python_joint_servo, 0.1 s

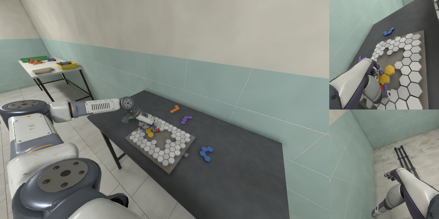R joints 52 120 -35 139 -108 84 -14, 369 -506 289, 77 -7 -64, -35 -87 -33, 96, tips 15 -12 123, 21 106 124, 4 106 125, -13 107 122, -28 104 102. L joints 65 93 -79 107 115 -49 -49, 434 413 51, 0 0 -100, -63 78 0, 15, tips 18 -25 107, 17 -66 108, 6 -45 62, -10 -42 56, -22 -42 51. Torso joints 662. Base. Head 37 35. Camera 120 53 550, 65 49 -58, 60 -80 0
right.servo_j([0.899, 2.089, -0.616, 2.417, -1.883, 1.472, -0.248])
right.gripper.move(0.096)
right.move_thumb(0.015, -0.012, 0.123)
right.move_index(0.021, 0.106, 0.124)
right.move_middle(0.004, 0.106, 0.125)
right.move_ring(-0.013, 0.107, 0.122)
right.move_little(-0.028, 0.104, 0.102)
left.servo_j([1.141, 1.616, -1.387, 1.873, 2.004, -0.847, -0.858])
left.gripper.move(0.015)
left.move_thumb(0.018, -0.025, 0.107)
left.move_index(0.017, -0.066, 0.108)
left.move_middle(0.006, -0.045, 0.062)
left.move_ring(-0.010, -0.042, 0.056)
left.move_little(-0.022, -0.042, 0.051)
torso.move(0.662)
base.move(0.000, 0.000, 0.000)
head.move(0.648, 0.619)

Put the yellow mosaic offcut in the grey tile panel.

left.servo_j([1.136, 1.521, -1.359, 1.975, 1.693, -0.762, -0.375])
left.gripper.move(0.000)
left.move_thumb(0.018, -0.035, 0.102)
left.move_index(0.019, -0.055, 0.103)
left.move_ring(-0.011, -0.043, 0.056)
left.move_little(-0.021, -0.041, 0.051)
